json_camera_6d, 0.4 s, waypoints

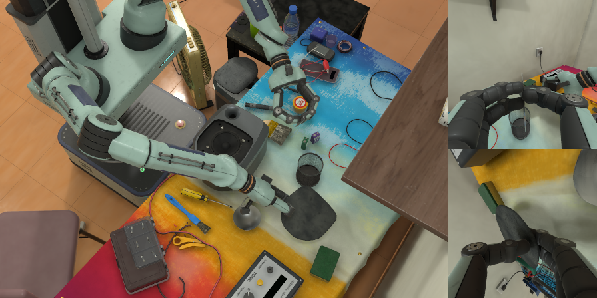R 206 183 1672, 75 44 50, -37 -35 86, 0, tips 0 1 153, 15 11 177, -15 27 180. L 231 -82 1603, 31 93 -19, -95 29 -12, 0, tips 0 11 159, 15 -7 160, -15 -7 160. Camera 2341, -4 -46 -89
{"right": {"position": [0.206, 0.183, 1.672], "rotation": [-0.553, 0.827, 0.102, -0.366, -0.351, 0.862], "gripper": 0.000, "thumb": [0.000, 0.001, 0.153], "index": [0.015, 0.011, 0.177], "middle": [-0.015, 0.027, 0.180]}, "left": {"position": [0.231, -0.082, 1.603], "rotation": [0.055, -0.215, -0.975, -0.949, 0.293, -0.118], "gripper": 0.000, "thumb": [0.000, 0.011, 0.159], "index": [0.015, -0.007, 0.160], "middle": [-0.015, -0.007, 0.160]}}

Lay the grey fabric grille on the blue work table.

{"right": {"position": [0.210, 0.201, 1.705], "rotation": [-0.553, 0.827, 0.102, -0.366, -0.351, 0.862], "gripper": 0.000, "thumb": [0.000, 0.004, 0.151], "index": [0.015, -0.003, 0.170], "middle": [-0.015, 0.024, 0.179]}, "left": {"position": [0.246, -0.069, 1.603], "rotation": [0.068, -0.189, -0.980, -0.931, 0.342, -0.130], "gripper": 0.000, "thumb": [0.000, -0.013, 0.139], "index": [0.015, 0.013, 0.146], "middle": [-0.015, 0.013, 0.145]}}
